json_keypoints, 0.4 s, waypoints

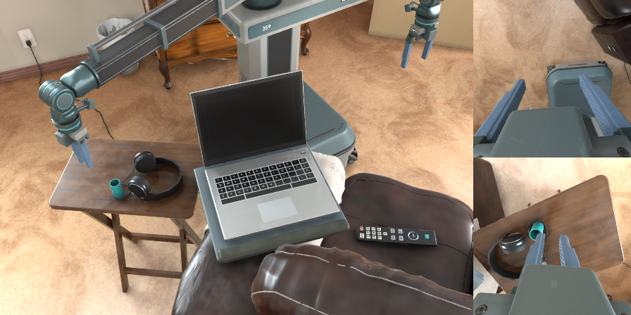R 344 -924 783, 0 0 -100, -90 -44 0, 21. L 476 172 784, 0 0 -100, 0 -100 0, 80. Camera 1334 -925 1734, -61 29 -74, 48 88 -5
{"right": {"points": [343.3, -923.6, 902.9, 362.3, -914.9, 783.0, 325.4, -932.8, 782.9]}, "left": {"points": [476.2, 171.7, 903.9, 475.9, 121.9, 783.8, 476.0, 221.9, 784.0]}}

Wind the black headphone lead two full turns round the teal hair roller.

{"right": {"points": [343.2, -924.1, 902.5, 380.0, -906.6, 782.6, 307.1, -941.9, 782.4]}, "left": {"points": [476.3, 171.8, 902.9, 476.0, 122.0, 782.9, 476.1, 222.0, 783.0]}}
